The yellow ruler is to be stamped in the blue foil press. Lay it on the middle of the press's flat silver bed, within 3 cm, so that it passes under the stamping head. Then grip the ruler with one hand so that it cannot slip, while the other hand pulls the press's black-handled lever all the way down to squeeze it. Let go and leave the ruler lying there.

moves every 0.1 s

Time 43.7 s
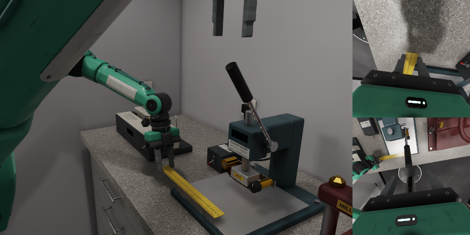C517 R528504406500600500549500413082e501461317 L492614468511597481587500549033e405529520

R506516507500500500489 L551500491e545508480
R505517506 L552501495e545509477
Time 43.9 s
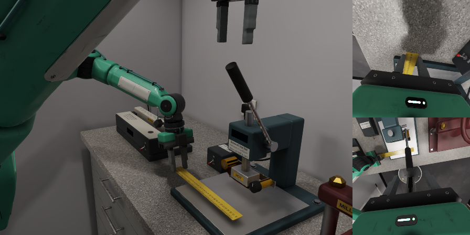C517 R529507407500600500549500413071e503462318 L503614466511597481587500549033e414530516

R505519505501500500495 L552502499e543510476
R505519504 L553502504500500499500e541513473
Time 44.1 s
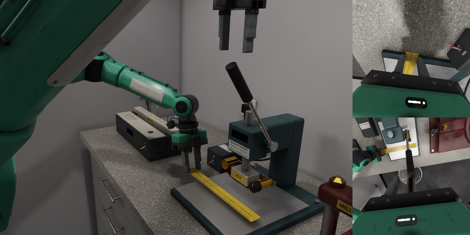C517 R531512409500600500549500413066e504464319 L515615466511597480587500549033e423532511

R504517503e506507504 L550503508e537514473
R502514502e505504506 L537503509e528512478
